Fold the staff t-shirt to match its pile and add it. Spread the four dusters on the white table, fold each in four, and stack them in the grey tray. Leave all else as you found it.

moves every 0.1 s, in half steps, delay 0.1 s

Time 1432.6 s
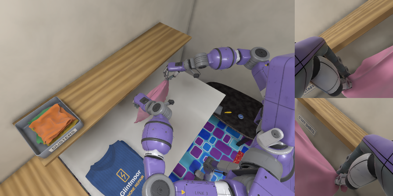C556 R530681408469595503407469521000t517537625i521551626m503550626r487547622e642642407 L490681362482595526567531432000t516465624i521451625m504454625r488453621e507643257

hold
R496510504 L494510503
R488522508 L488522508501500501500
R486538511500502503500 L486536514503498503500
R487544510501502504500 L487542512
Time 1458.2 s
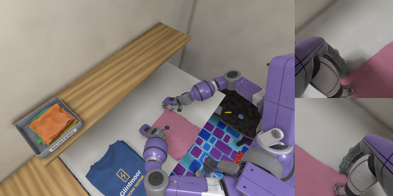C556 R537754395500600495417502556028t515525624i521569625m504569625r487569621e627678401 L500754347504600501571498430028t515475624i521432625m504432625r488431621e509670263

R500510500 L500512500
R499506499 L500508500
hold
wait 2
R500502500 L500502500
R500504500 L500506500
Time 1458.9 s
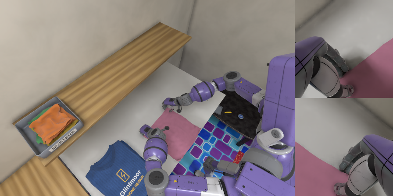C556 R537756395500600495418502557028t515525624i521569625m504569625r487569621e626679400 L500756348504600501571498429028t515475624i521432625m504432625r488431621e509671264

R500508500 L500508500
R500508500 L500508500
R500508500 L500508500
R500508500 L500510500
R501508499 L501512499
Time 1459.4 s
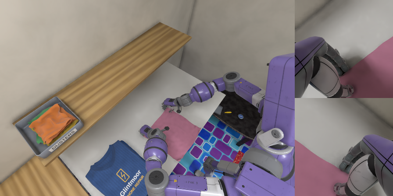C556 R537758395500600495418502557028t515525624i521569625m504569625r487569621e626680400 L500758348504600501571498430027t515475624i521432625m504432625r488431621e509672264

R501510499500500497500r500498500
Rt500505499i500498499m500499500r500495500 L501510499m500498501
Rt501509498i500495499m500498500
Rt501512498i500494499m500497500 L501510499499500499500i500499501
hold
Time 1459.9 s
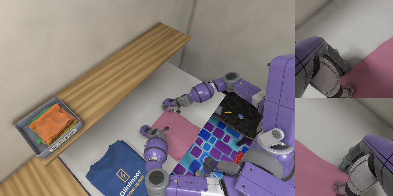C556 R537758395500600496418502557023t515529623i521567624m504568624r487565621e626680400 L500758348504600501571498430028t515475624i521432625m504433625r488431621e509672264

Rt500503500r500498500 Lt501499501m500497502
Rt499498501m500498501r500497500
Rt499496501i500501501 Li501498501
Rt500506498i500495499m500496500r500498500 Lt501494500i500505500m500504501r500505500
Rt502522491i499487496m501491498 L501510499t500493499i500506500m500505500
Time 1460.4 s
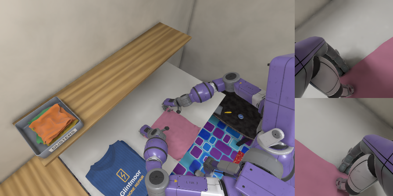C556 R537758395500600496418502557014t516535623i521563624m504565624r487561621e625680400 L500757348504600501571498430027t515475625i521433626m504432625r488431621e509672264

Rt505535481i499479491m501488496r500499500 Lt500492499i500507499m500505500r500505500
Rt504528484i499483493m501489497r500498500 Lt500494500i500506500m500505500r500505500
R503506500t504525485i500482492r500497500 L502508496i500506500m500505500r500505500
R503508500t505525485i500481492m500493497r500497500 L502508496t500496500i500505500m500505500r500505500
Rt504526485i499480492m500492497r500497500 L502510496t500494499i500507499m500505500r500505500
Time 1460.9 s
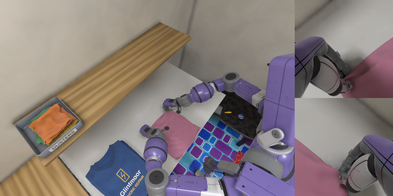C556 R537758395500600496418503557000t516546619i521557623m505556623r487559621e626681400 L500757348504600501571498430012t515467625i521440626m504439625r488439622e509672264

Rm500492497r500497500 Lt500493499i500507499m500505500r500505500
Rt504524485i496480491r500497500 Li500506500m500505500r500505500
Rt503523486i494481491m500490496r500497500 L499510499t501499500i500505500m500505500r500505500
Rm500489496 Li500506499m500506500r500505500
Ri495480491r500498500 Li500506498m500506499r500505500
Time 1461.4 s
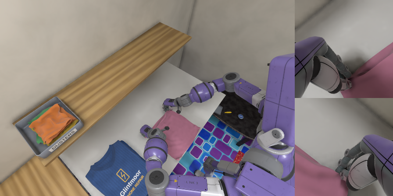C556 R537758395500600496418502557000t516552617i525554624m504556624r487554621e626681400 L500757348504600501571498430003t515465625i521448626m504445626r487447622e509672264

Ri496479490 Lm500506499r500505500
Rt505523485m502488495 Lt500494498i499502499m500501499
R504510504i497478489r500499500 Lt502478493i498511496m501505497
Rm502488495 Lt504463483i497520491m501510495
Rt505524485r500499500 Lt507454474i497526486m501514493
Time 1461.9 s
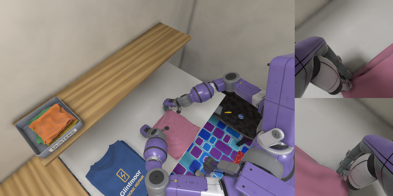C556 R537758395500600496418502557000t515552618i523554624m503556624r487552621e626681400 L500757348504600501571498430002t515466625i521450625m504448626r487453622e509672264

R504508502 Li497527485
Rr500499500 Lt507455474m501513493
Rt505525484m502487494
Ri496477488 L503510497
Rm501486494r500499500 Lt507456474
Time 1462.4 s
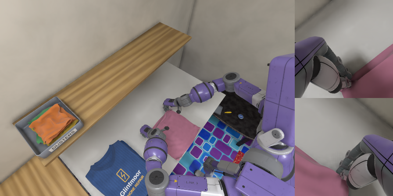C556 R537758395500600496418502557000t515552618i523555625m504557625r487551621e626680400 L500757348504600501571498430000t514463625i521451625m502452625r487453622e509672264

R501510501
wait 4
R504508504
hold
R503510503
L497508497
hold
L499510499
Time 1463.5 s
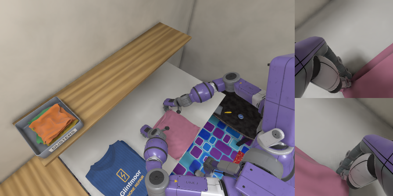C556 R537758395500600496418502557000t515553618i523554625m503557625r487550621e626680400 L500757348504600501571498430000t514462625i521451625m502452624r487453622e509672264

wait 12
R503506503 L499508499
R503502503 L499504499
R503494503 L499498499
R503488503 L499492499
R500486503t506525484m502485493 L499490499t508457474m503511494
R500490500 L497492500t509459475
R500494500i496476488r500499500 L499496499499500499500t508470481
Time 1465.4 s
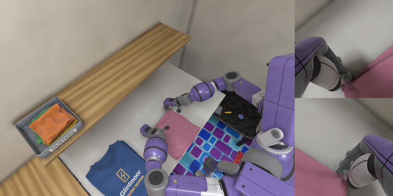C556 R537756395501600496418503557000t515553618i523555625m504557626r487550621e626679401 L500756348504600501571498430000t513448620i521456623m502452624r487453622e509671263

Lm503513493
Rm499483491
Rt506525483
hold
hold
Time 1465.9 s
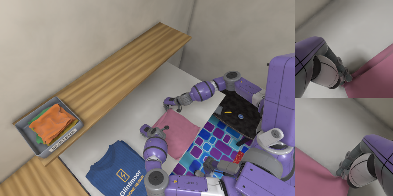C556 R538755395501600496418503557000t514553619i522551624m505558627r487549621e626679401 L500755348505600500571497430000t513446620i521456623m502452625r487453622e509671263

L501502501m503513492
R500502497
R500502497 L500502500
hold
hold
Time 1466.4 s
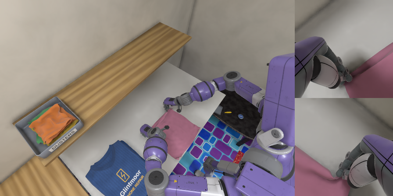C556 R537755395501600495418503557000t513553619i522550624m504559628r487549621e626679401 L500755348505600500571497430000t513446620i521455624m503452625r487453622e509671264

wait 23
R499496501 L500496500
R499490501 L499490501
R496486504 L496486504501500501500
R494486506 L494484506
R493486507 L490486507
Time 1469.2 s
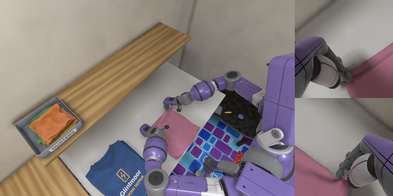C556 R537753395501600496418503557000t513553619i522550624m504559628r487549621e626678401 L500754348504600500571497430000t513446619i521455624m503452625r487453622e509670263

R491486505 L487486510
R491492505 L487492510t502500500i500502499m501501498r500496500
R493496504 L490494507t501502501i501500500m500501499
L493498504t501502500
R499498501 Lt500500499i500503499
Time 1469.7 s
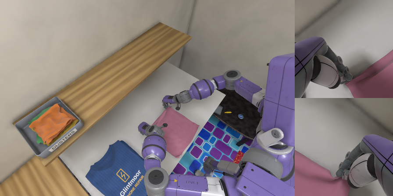C556 R535751397501600495418503557000t513553619i522550624m504559628r487549621e625677401 L497751350504600501571497430000t514446620i522453624m503450626r487450622e509669264

Lt499506501i500499500m501501499
Lt499509502i501497501m501500500
Lt498508502
Lt498507502
Lt497507501i501497501
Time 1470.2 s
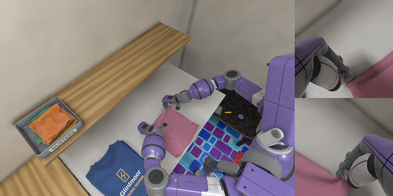C556 R535751397501600496418503557000t513553619i522550624m504559628r487549621e625677401 L497751350504600501571498430000t514448619i523453624m503451626r487449622e509669265

Li502497501
hold
Lt496507502m500499500
Lt496506501i502495502
Lt496507501
Lt495509502i503494503m499497501r500498500
L503500500t495516503i503488503m499490502r500491501
L506500500t495525503i504481504m499484502r500483501
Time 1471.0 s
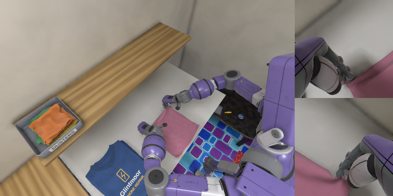C556 R535751397501600496418503557000t513553619i522550624m504559628r487549621e625677401 L497751350504600501571498430000t514451617i526450626m503451625r487448622e509669265

L508500500t495525502i501480503m500485501r500487500
L508500500t500514501i501488502m501488499r500491499
L507502502t502506501i498491500r500495499
L507502502t503501502i498494499
L507502502t502500502
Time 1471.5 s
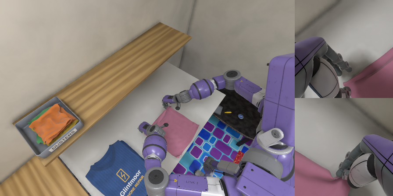C556 R535751397501600496418503557000t513553619i522550624m504559628r487549621e625677401 L499751350504600501571498430029t511477621i526434629m503431626r487431621e509669265

L507502502t502499502i498497498
L507504502i498499498
L507504502t502499501
L506506500i499500499
L503506500
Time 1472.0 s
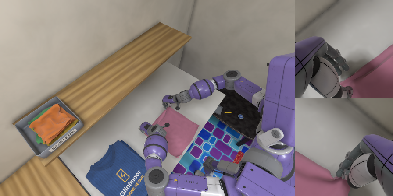C556 R535751397501600496418503557000t513553619i522550624m504559628r487549621e625677401 L500752351504600501571498430031t513476623i523431626m503430626r487430621e509670265

L503508500i499500500
L501508501t501500501i499500500
Li499500499
L500504500e498496504
hold
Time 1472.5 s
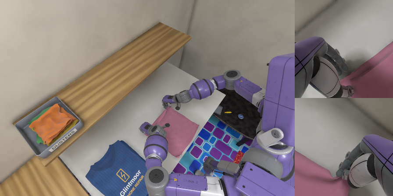C556 R535751397501600496418503557000t513553619i522550624m504559628r487549621e625677401 L501753351504600501571498430030t515476624i521431626m503430626r487430621e509671265

hold
R499498501
hold
R500500500
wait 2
L499498499
hold
